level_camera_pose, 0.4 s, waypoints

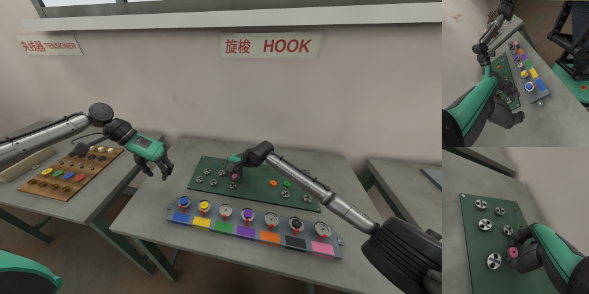R 48 500 434, 0 100 0, -52 0 85, 24, tips 15 27 125, 24 66 125, 6 65 125, -10 40 66, -21 39 60. L -211 373 333, 0 100 1, -99 0 13, 33, tips 15 -23 124, 24 -71 126, 6 -70 126, -10 -40 66, -22 -39 59. Base. Camera 525, -1 62 78, 100 2 0
R512625359500600500448500585024t500500500i500500500m500500500r500500500l500500500 L447593333500600501401500513033t500500500i500500500m500500500r500500500l500500500 B500500500

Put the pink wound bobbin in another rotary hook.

R512623359500600500449500586004t501513497i499495498m500494498r500500497l500500497 L447593333500600501401500514033l501500500
